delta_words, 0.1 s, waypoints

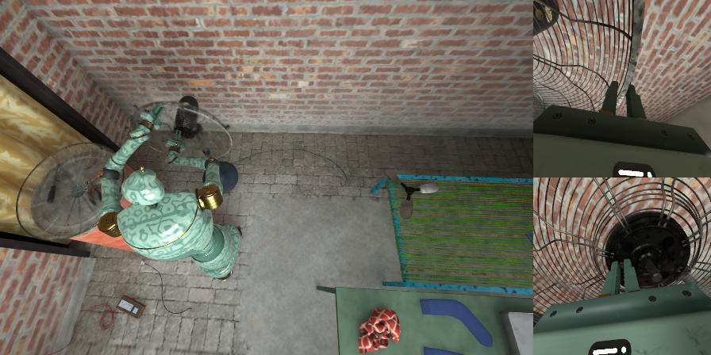R -655 1303 922, 4 -4 100, 76 64 0, 9. L -633 1010 891, 39 -1 92, -4 -100 1, 16. Base. Camera 2359, -4 91 40, 100 4 0

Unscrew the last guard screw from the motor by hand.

R right 1 down 1 away 1 tipnear 2 cw 2 tipright 40 close 9 L up 2 away 1 tipaway 1 tipleft 1 close 16 B500501500
